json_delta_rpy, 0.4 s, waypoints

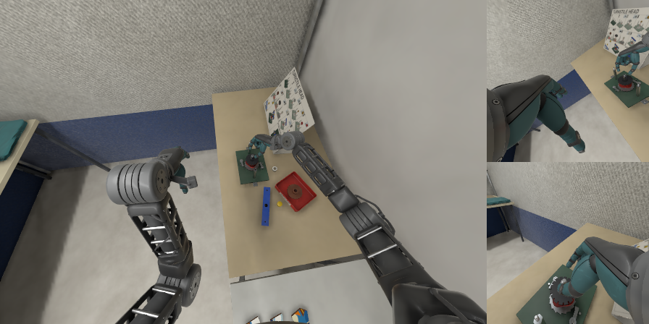R 623 -122 152, -15 45 -88, 95 32 1, 25, tips 15 19 124, 15 74 126, 7 44 74, -10 41 66. L 451 140 380, 0 0 -100, -100 0 0, 96, tips 15 12 123, 21 -106 124, 4 -106 125, -13 -107 122. Base. Head -9 63. Camera 223 -10 847, 45 -7 -89, -15 -99 0

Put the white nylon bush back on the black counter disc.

{"right": {"position": {"x": -9.1, "y": -30.2, "z": 4.8}, "rotation": {"roll": 0.1, "pitch": 0.2, "yaw": 0.1}, "thumb": {"thumb_x": 0.3, "thumb_y": -0.1, "thumb_z": 0.0}, "index": {"index_x": 0.0, "index_y": -0.1, "index_z": 0.0}, "middle": {"middle_x": 0.0, "middle_y": 0.0, "middle_z": 0.1}, "ring": {"ring_x": 0.0, "ring_y": -0.5, "ring_z": -0.4}}, "left": {"position": {"x": -0.3, "y": -0.2, "z": -0.1}}, "head": {"pan": 0.0, "tilt": -0.1}}
